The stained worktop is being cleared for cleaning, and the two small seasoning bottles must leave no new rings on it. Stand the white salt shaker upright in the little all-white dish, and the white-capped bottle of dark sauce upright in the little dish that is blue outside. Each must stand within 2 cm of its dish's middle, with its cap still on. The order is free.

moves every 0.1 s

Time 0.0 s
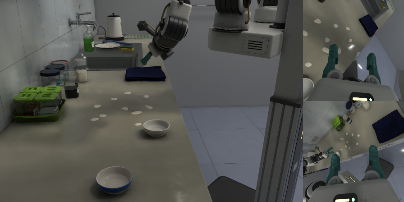C521 R536501591430567474506541591072e633488648 L499553500472557577576464554072e540453485

R501499500 L501499500
R501502500 L501501500
R501508500e500508500 L501507500e500508500
R502516500e501517500 L501516500e500517500
R502524501e501525500 L501524501e499525499
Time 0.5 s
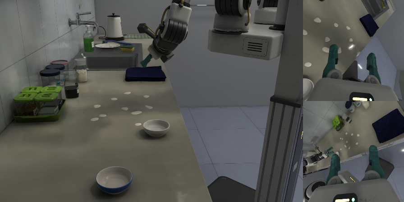C521 R536505590430567474506541591072e633490648 L499556500472557577576464554072e540456485

R501528501e501526500 L501528501e498527498
R501528501e501526500 L501528500e498527498
R501526500e500525500 L501526500e499526499
R501524500e500524500 L501524500e500524500
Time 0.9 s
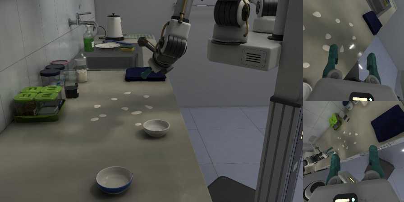C521 R536515591430567474506541591072e634500648 L499566500472557577576464554072e539466484

R501523500e500524500 L501523500e500523500
R501522500e500523500 L501522500e501523501
R502521500e500524500 L501520500e502522502
R502517500e499523500 L501516500e504520504
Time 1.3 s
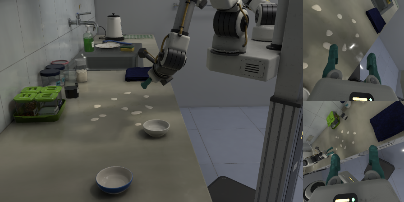C521 R536524590430567474506541591072e634509648 L499575500472557577576464554072e539475484

L501509500
hold
R501499500
R501501500
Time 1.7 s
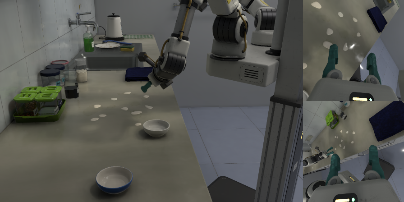C521 R536526591430567475506541591072e633513648 L499578500472557577576464554072e540478485

hold
hold
L492499511499498501500
L483498523499497502500
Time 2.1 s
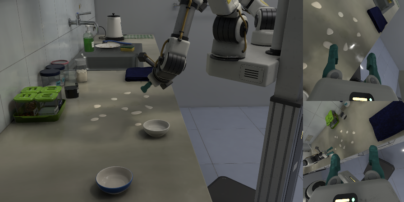C521 R536526590430567474506541591072e633513648 L498578501471557577576464555072e540478485

L472496536498495504500
L467495542497494505500
L463495547497493505500
L463495547497493505500
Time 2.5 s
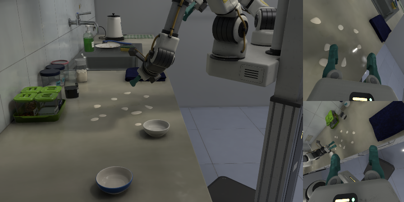C521 R536526591430567475506541591072e633513648 L486577516463557573574470561072e538476491

L463495547497492505500
L463495547496492505500
L463494547496492504500e490501515
L462494547496493504500e488503515
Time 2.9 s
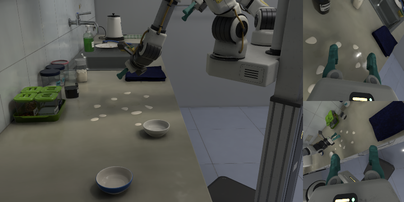C521 R536526591430567475506541591072e633513648 L472575534454558567569476568072e534476498

L463494547496493504500e486505516
L463494547496492505500e484507520
L463494547496492504500
L463494547496492504500
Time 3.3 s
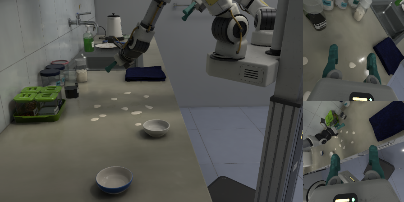C521 R536526591430567475506541591072e633513648 L458574551445559559564483575072e528479504

L463494547495493504500
L463495547495493504500e486508549
L463495545495493503500e490509558
L463494546495492503500e494512562
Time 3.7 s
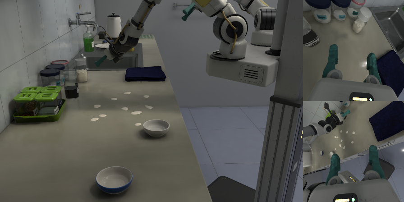C521 R536526591430567475506541591072e633513648 L443573569439560551558490581072e522482520

L463493547495492503500e496517560
L463494547495493504500e496523555
L462495546496493503500
L464497544496494503500
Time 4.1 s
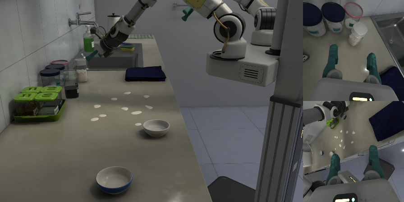C521 R536526591430567475506541591072e634512648 L429572587433561542551497586072e519490539

L469498537
L476500528498498502500
L485499515
L494499506500499501500
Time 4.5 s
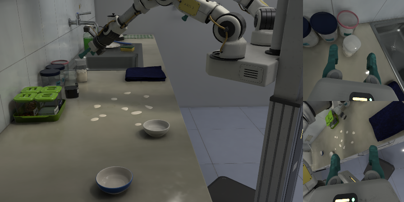C521 R536526591430567475506541591072e634512648 L420572598431561538547500588072e515501545

hold
hold
hold
hold
L501499499
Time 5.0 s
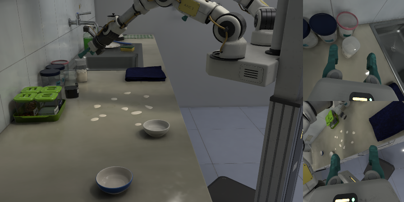C521 R536526591430567474506541591072e634513648 L419572599430561537547500588072e515502546

L502498499
hold
hold
hold
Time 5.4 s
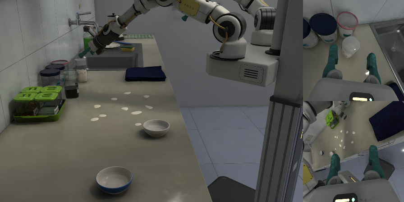C521 R536526591430567474506541591072e634513648 L419572599430561537547500588072e515501546

L492507501
L485516503
L481521505499500499500
L483519505
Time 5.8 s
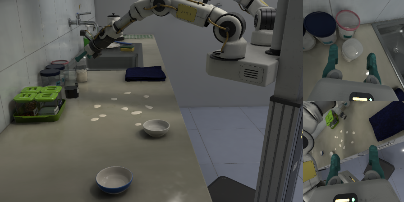C521 R536526591430567474506541591072e634513648 L413578600431562537547500588072e511510545

L485516505
L489513505
L493507503
hold
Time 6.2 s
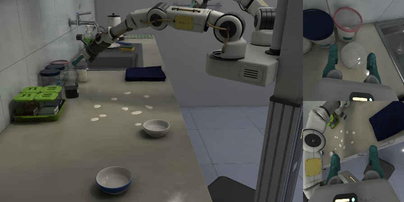C521 R536526591430567474506541591072e634513648 L409582602431562537547500588072e508522544

hold
L502500499500500501460
L502499499500500500460
L502499500500500500460
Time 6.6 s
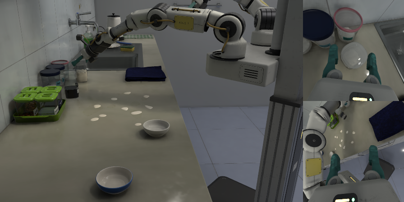C521 R536526591430567474506541591072e634513648 L409582602430562537547500588072e508522545

hold
hold
L501499499500500500460
L501499499500500500490
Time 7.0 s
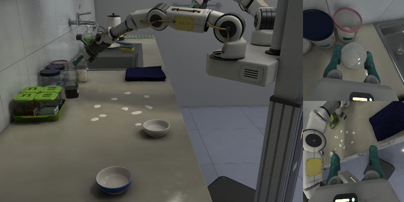C521 R536526591430567474506541591072e634513648 L409582602430562537547500588054e508523545

L501499499500500500490
L502499499500500500490
hold
hold
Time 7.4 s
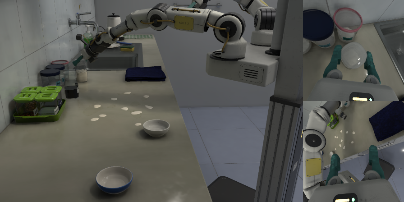C521 R536526591430567474506541591072e634513648 L409582602430562537547500588054e508522544

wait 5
L502499498
hold
hold
L502499499500500500500
hold
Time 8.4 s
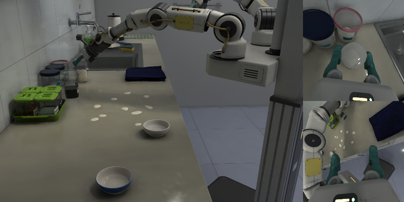C521 R536526591430567474506541591072e634513648 L409582602430562537547500588054e508522544

hold
L504489496
L507479491
L512468482500499500500
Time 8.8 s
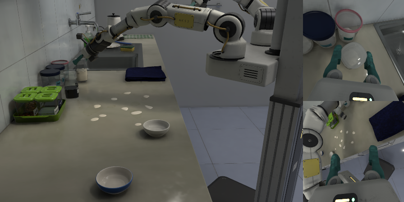C521 R536526591430567474506541591072e633513648 L410580601430562537547500588054e509517543

L517466473500498500500
L522467462500497500500
L526470453500496500500
L528475446500495500500
